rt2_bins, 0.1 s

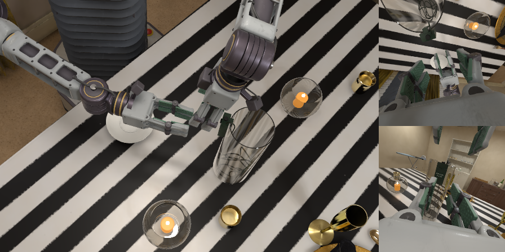R 662 277 249, 28 96 -1, 96 -28 0, 34. L 678 320 357, -5 -20 -98, 96 -27 0, 74. Camera 1092 209 1162, -41 8 -91, 2 100 8

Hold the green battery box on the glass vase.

0 128 128 128 128 128 128 177 128 128 128 128 128 128 87
